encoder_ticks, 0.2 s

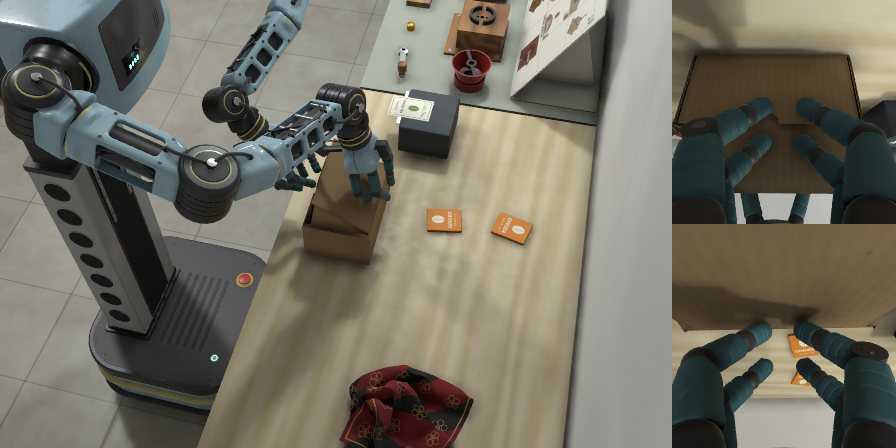R joints 72 11 -93 77 56 -73 -18, 537 4 122, 31 0 -95, 0 100 0, 16, tips 18 -17 130, 19 16 130, -19 19 131, -19 -18 131. L joints 61 21 -109 117 13 -91 18, 387 15 102, 65 0 -76, 1 100 0, 18, tips 18 17 131, 19 -17 131, -19 -19 132, -19 17 131. Torso joints 772. Base. Camera 745 -933 1311, -18 57 -80, 97 26 -4
2866,2177,987,2930,2691,1213,1849,16,18,-17,130,19,16,130,-19,19,131,-19,-18,131,2744,2281,809,3383,2198,1011,2255,18,18,17,131,19,-17,131,-19,-19,132,-19,17,131,772,0,0,2048

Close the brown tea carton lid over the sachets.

2866,2180,988,2934,2698,1207,1847,19,18,-18,131,19,18,130,-19,19,131,-19,-17,131,2740,2279,808,3423,2197,969,2265,17,18,17,131,19,-17,131,-19,-18,131,-19,17,131,772,0,0,2048
